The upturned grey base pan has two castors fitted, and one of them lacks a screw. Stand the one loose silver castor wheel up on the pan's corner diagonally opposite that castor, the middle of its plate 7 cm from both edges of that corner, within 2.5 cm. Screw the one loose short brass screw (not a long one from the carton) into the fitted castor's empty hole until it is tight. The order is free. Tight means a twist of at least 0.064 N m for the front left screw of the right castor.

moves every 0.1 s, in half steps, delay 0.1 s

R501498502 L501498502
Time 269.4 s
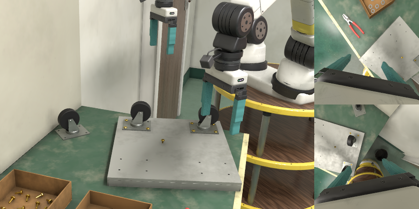C524 R510595592500600500452500588110e571494647 L545611476500600500452500588110e605512535

L501498502e503506491
Le517508479
Le524510471
Le524514469
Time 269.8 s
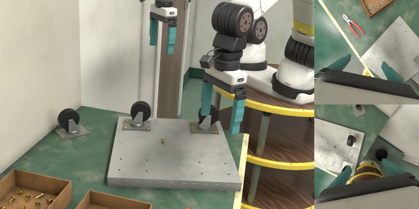C524 R510595592500600500452500588110e571494647 L545611476500600500452500588110e608513531

Le524516469
Le526518467
Le525520466
Le523522467
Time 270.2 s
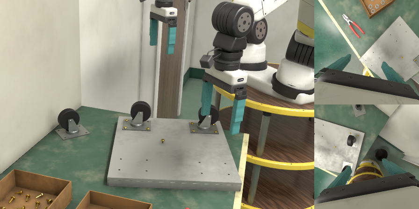C524 R510595592500600500452500588110e571494647 L545611476500600500452500588110e614516524

Le523524467
Le522526465
Le522530465
Le523534462
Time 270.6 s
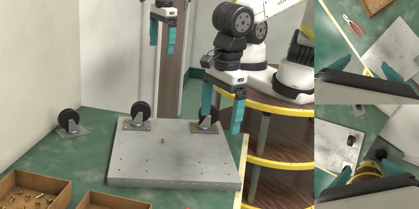C524 R510595592500600500452500588110e571494647 L545611476500600500452500588110e620521518

Le521536464
R501500504 L501500504500500500460e518536466
R496500515 L491502511499500503460e507524478
R488500528 L479504522498500504460e494508495
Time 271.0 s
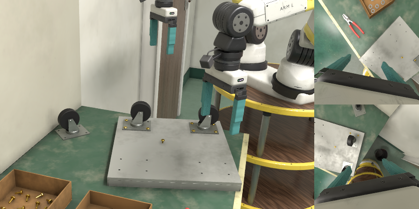C524 R509595593500600500452500588110e571494647 L544612477499600500452500588110e625527511

R479498544 L458510541496498508500e482498505
R475498551 L439514556494498512500e475496510
R481498542 L428518564492498513471e469496512
R488500525 L423518568491498516500e463498513
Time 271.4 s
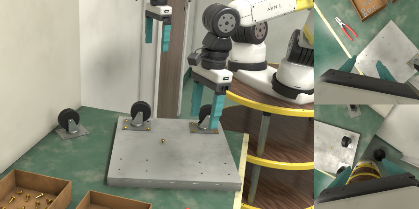C524 R505595602500600500452500588110e571494650 L532615487492600496451500587064e620526514

R496500512 L421520569491498516500e460498516
R501498504 L424520569491498516500e455500516
L424518569491498516500e451502517
L424518569493498515500
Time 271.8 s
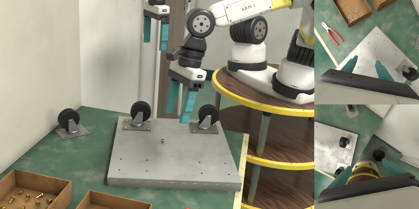C524 R504595603500600500452500588110e571494650 L515620502481598489449500586064e611525517

L425518567493498515500
L425518567491498516500
L423518568491498516500e439510528
L424518569491498516500e437516529
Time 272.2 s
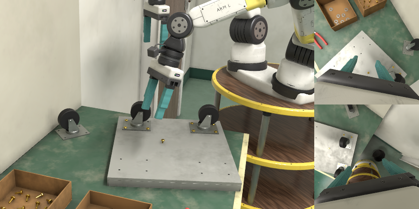C524 R504595603500600500452500588110e571494650 L500624515473595483448500586064e602525522

L425518567490498514500e435516535
L424518569490500514500e434516541
L424518569491498516500e433520544
L425516567491498516500e434524545
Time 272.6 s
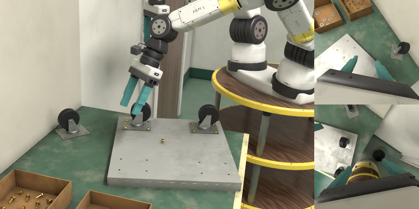C524 R504595603500600500452500588110e571494650 L480629531462589476447500585064e584529532

L425518567490498514500e432528549
L425518567491498516500e433532554
L425518567491498516500e435536554
L426516566490498514500e436542559
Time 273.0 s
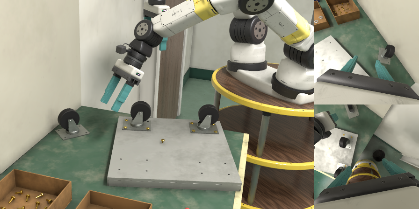C524 R504595603500600500452500588110e571494650 L463633546453583470446500584064e570535544

L426518566490498514500e438548562
L425520564491498516500e441554563
L430522550490498514500
L439524535492498510500
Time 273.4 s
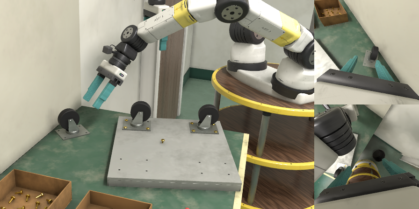C524 R504595603500600500452500588110e571494650 L448637558447577465444500583064e560543554

L460522516496500508500
L480516499
L494506492
L501500497
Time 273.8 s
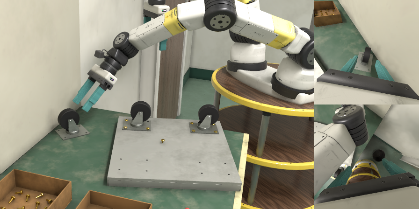C524 R504595603500600500452500588110e571494651 L440642561444573462444500583064e553552561

hold
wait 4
R504498499 L506496498
hold
hold
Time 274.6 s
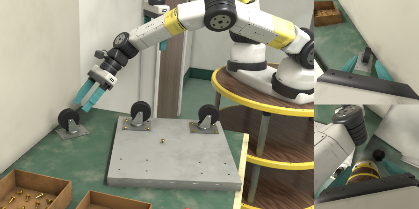C524 R504595603500600500452500588110e571494651 L440641561444573462444500583064e554552561

hold
L497506495
L490514490
L481524484
L474534479
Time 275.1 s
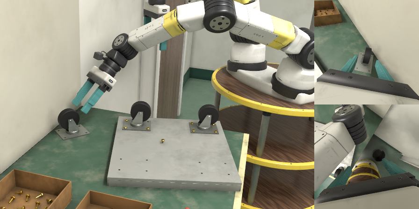C524 R504595603500600500452500588110e571494651 L439644559444573462444500583064e552556561

L472538478
L474536479498502501486
R504498499 L480526485
L489516491
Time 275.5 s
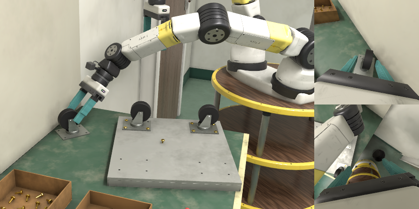C524 R504595603500600500452500588110e571494651 L432652554444573462445501583064e549566563

L497506495
hold
hold
L503498501500500500460
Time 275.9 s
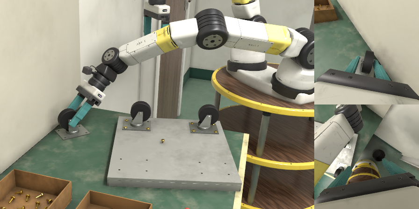C524 R504595603500600500452500588110e571494651 L431654553443573462445500583050e549568563

L503498501500500500460
L503500501501500502467
hold
hold
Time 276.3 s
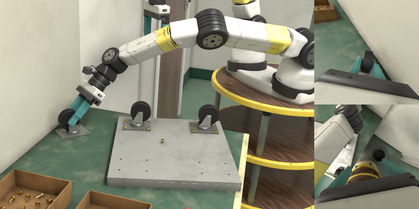C524 R504595603500600500452500588110e571494651 L431654554443573462445500583033e549567563

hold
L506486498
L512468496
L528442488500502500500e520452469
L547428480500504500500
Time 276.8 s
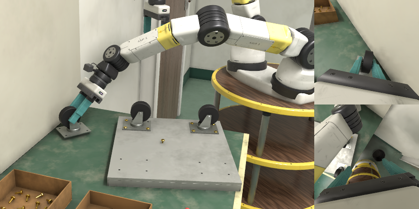C524 R504595603500600500452500588110e571494651 L432650553443573463445500584033e550565562

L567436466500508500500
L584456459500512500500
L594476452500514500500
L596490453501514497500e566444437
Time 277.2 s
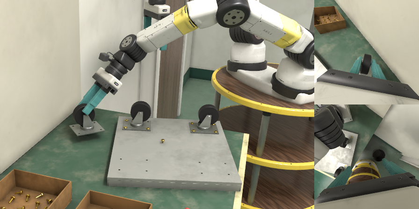C524 R504595603500600500452500588110e571494651 L450638545439572467453500588007e564542548

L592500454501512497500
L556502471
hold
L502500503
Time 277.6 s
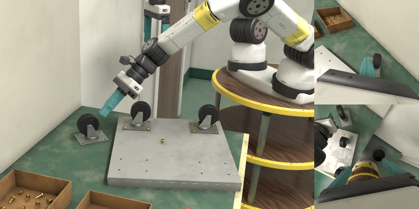C524 R504595603500600500452500588110e571494651 L462638538438573471457500590000e573535540

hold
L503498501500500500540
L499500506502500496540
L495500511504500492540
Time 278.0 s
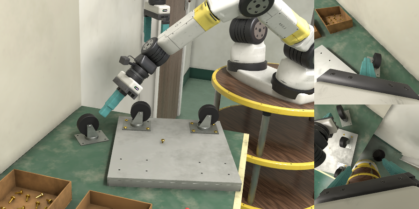C524 R504595603500600500452500588110e571494651 L462638538439574471457500590000e572535540

L488502521507498483540
L481502532511498473540
L478502539514500471540
L485504537515500473530
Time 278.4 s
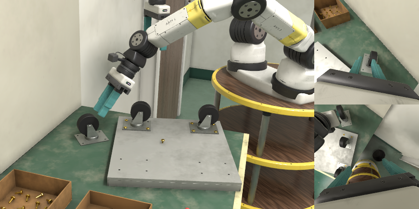C524 R504595603500600500452500588110e571494651 L457639545453585477456500590052e567541543

L491504526511500478500
L495502518505500487500
hold
L502498503502500499500
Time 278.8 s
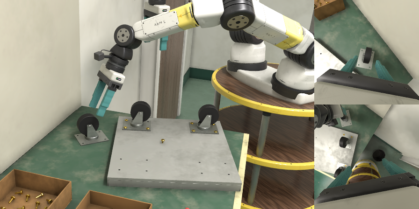C524 R504595603500600500452500588110e571494651 L456640549463591482456500590064e563547545

hold
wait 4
L501498502
hold
hold
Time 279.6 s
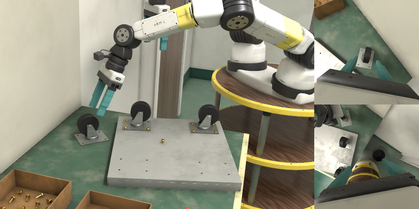C524 R504595603500600500452500588110e571494651 L456640549463591482456500590064e563548545

hold
L499506498
L493518497500498500500
L487532495
L483544493500498500500
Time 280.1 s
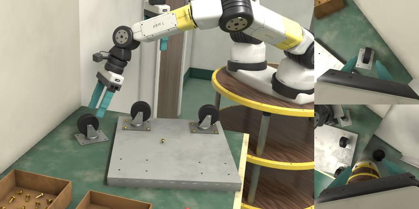C524 R504595603500600500452500588110e571494651 L454642549464591482456500590064e560551546

L482548488
L483546490498500501486
L488534494
L493520497
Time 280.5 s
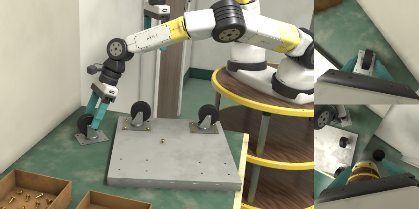C524 R504595603500600500452500588110e571494651 L450653546464591482455500589064e556560547

L499508498
hold
hold
L502498499500500500460
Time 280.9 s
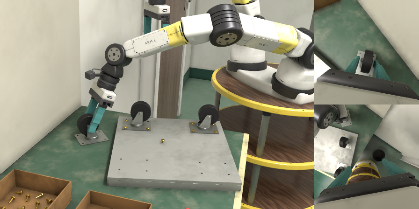C524 R504595603500600500452500588110e571494651 L449655546464591481455500589050e556561547

L502498499500500500460
L501500502501500502466
hold
hold
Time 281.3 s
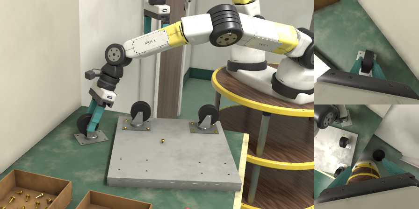C524 R504595603500600500452500588110e571494651 L449655546464591481455500589033e556561547

hold
L503486501
L504470499
L513444494500502500500e514476485
L527428486500504500500
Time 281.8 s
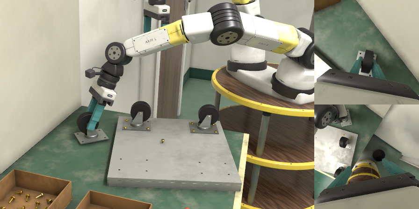C524 R504595603500600500452500588110e571494651 L449653546463591482455500589033e557559547

L552436474500508500500
L576456462500510500500
L589476456500512500500
L592488454502512499500e570458440
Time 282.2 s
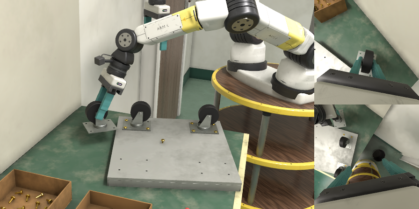C524 R504595603500600500452500588110e571494651 L462640539462591484461500592033e571542536

L592496454502512499500e571466444
L592498454500512500500e571468451
L594496452499512498500
L594496452499512498500
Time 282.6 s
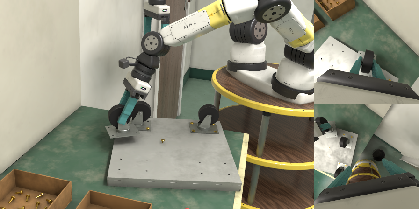C524 R504595603500600500452500588110e571494651 L479639530461591487469500595033e583536527

L592498454500512500500
L592498454502512499500
L592496454502512499500e579490463
L590496455500512500500e582492463
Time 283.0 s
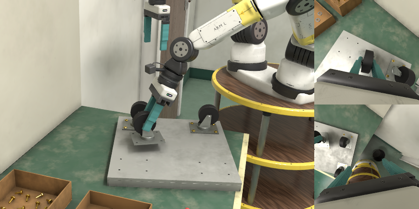C524 R504595603500600500452500588110e571494651 L502639519460591491479500598033e605528518

L592496454500512500500
L592498454499514498500
L590498455499512498500
L590498455500512500500
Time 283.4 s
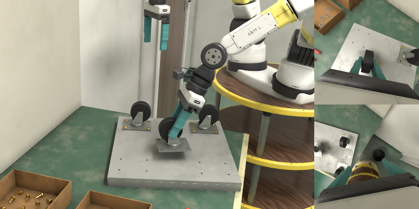C524 R504595603500600500452500588110e571494651 L522639508460591495488500599033e624525513

L590498455500512500500e593516472
L590502455500512500500
L578510461500510500500
L561518472500510500500
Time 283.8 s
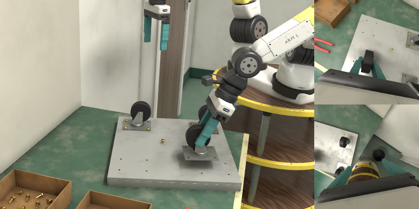C524 R504595603500600500452500588110e571494650 L541639498459591498497500600033e644528508

L534520486
L514518495
L503510501
hold
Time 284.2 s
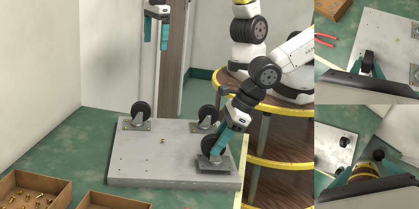C524 R504595603500600500452500588110e571494650 L548644495459591500501500600033e647531507

hold
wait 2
L499496503
L498496504
hold
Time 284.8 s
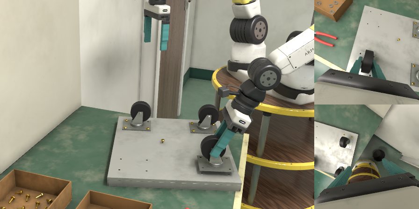C524 R504595603500600500452500588110e571494650 L547644495459591500500500600033e647531507

hold
hold
L501504502
L501514502
L501516502
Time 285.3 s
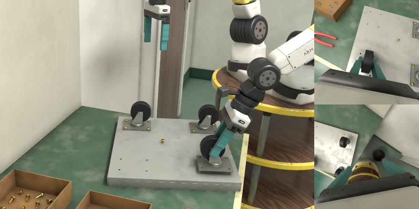C524 R504595603500600500452500588110e571494651 L547645495459591500500500600033e646532506

L502514503500500500523
L501508504
hold
hold
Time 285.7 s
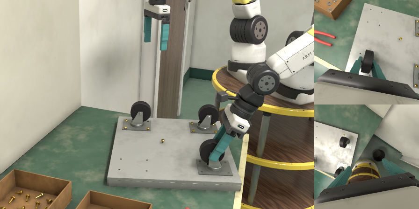C524 R505595603500600500452500588110e571494650 L547647495459591500501500600033e645532506

hold
hold
hold
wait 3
L503498501
